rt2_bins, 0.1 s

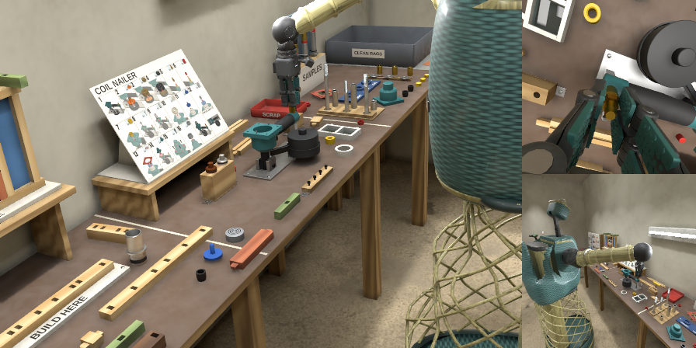R 619 -510 171, 0 1 -100, 27 96 1, 18. Base. Camera 275 1486 845, 21 -88 -42, -98 -19 -9

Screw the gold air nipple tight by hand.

0 128 128 128 128 128 128 246 128 128 128
